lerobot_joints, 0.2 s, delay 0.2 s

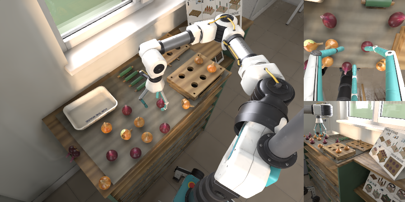R joints 88 51 -90 111 -93 89 9, 443 -162 108, -1 0 -100, -63 -78 1, 78, tips 0 -45 200, 39 23 200, -39 23 199. Torso joints 364. Base. Camera 136 308 969, 32 -46 -83, -83 -56 -1
{"j1.pos": 88.1, "j2.pos": 51.0, "j3.pos": -90.2, "j4.pos": 111.4, "j5.pos": -93.3, "j6.pos": 88.5, "j7.pos": 9.3, "grip.pos": 44, "thumb_x.pos": 0.0, "thumb_y.pos": -45.1, "thumb_z.pos": 199.8, "index_x.pos": 39.1, "index_y.pos": 22.8, "index_z.pos": 199.6, "middle_x.pos": -39.1, "middle_y.pos": 22.8, "middle_z.pos": 199.4, "t1.pos": 363.9, "forward.pos": 0.0, "left.pos": 0.0, "turn_left.pos": 0.0}

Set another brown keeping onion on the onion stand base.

{"j1.pos": 88.5, "j2.pos": 36.8, "j3.pos": -90.4, "j4.pos": 103.2, "j5.pos": -93.2, "j6.pos": 88.2, "j7.pos": 16.3, "grip.pos": 44, "thumb_x.pos": 0.0, "thumb_y.pos": -44.6, "thumb_z.pos": 199.3, "index_x.pos": 38.9, "index_y.pos": 22.7, "index_z.pos": 199.2, "middle_x.pos": -39.4, "middle_y.pos": 22.9, "middle_z.pos": 199.4, "t1.pos": 363.1, "forward.pos": 0.0, "left.pos": -0.1, "turn_left.pos": 0.0}
